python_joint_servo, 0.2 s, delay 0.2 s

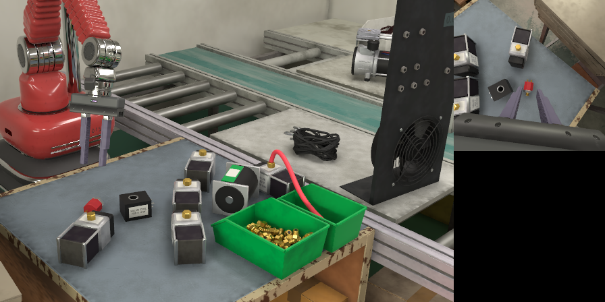R joints 11 23 105 -21 40 61, 596 -171 144, 19 -27 -94, -83 -55 -1, 39. Camera 1886 -933 838, -66 63 -41, 68 73 3
arm.servo_j([0.183, 0.401, 1.838, -0.368, 0.692, 1.061])
arm.gripper.move(0.039)

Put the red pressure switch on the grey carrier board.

arm.servo_j([0.187, 0.409, 1.840, -0.369, 0.682, 1.060])
arm.gripper.move(0.065)
